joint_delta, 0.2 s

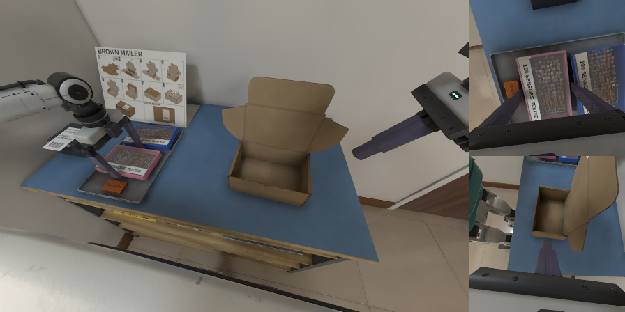R joints 126 63 -116 107 -55 74 -48, 434 -218 212, 5 43 -90, 100 -7 2, 0. L joints 91 80 -98 99 89 -83 -70, 412 463 43, 0 0 -100, 100 1 0, 128. Torso joints 315. Base. Head 12 50. Camera 145 16 480, 63 13 -77, 21 -98 0

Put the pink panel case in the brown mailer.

R500500500499500500500500 L500500500500500500500482
